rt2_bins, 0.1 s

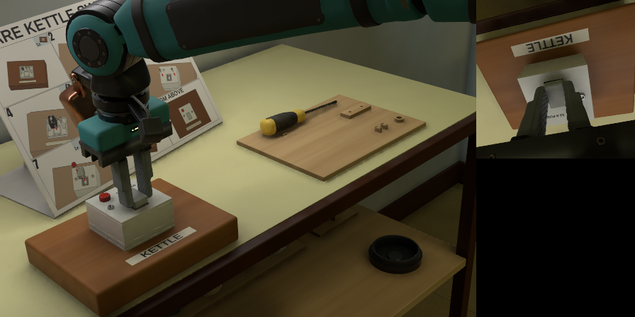R 629 156 105, 5 -5 -100, 3 100 -5, 21. Camera -66 643 577, 64 -62 -46, -72 -70 -5

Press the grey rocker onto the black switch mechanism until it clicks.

0 129 127 128 128 128 128 255
